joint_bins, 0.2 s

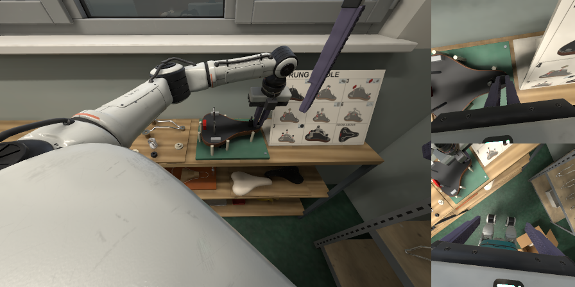R joints 139 8 -100 78 -42 98 -110, 372 10 353, 0 0 -100, 0 -100 0, 128. L joints 86 31 -80 72 71 -95 82, 610 242 88, 17 15 -97, 68 -73 1, 13. Torso joints 281. Base. Camera 130 53 470, 51 46 -73, 67 -75 0

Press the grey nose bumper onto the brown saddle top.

128 128 128 128 128 128 128 255 128 128 128 129 128 128 129 56 128 128 128 128
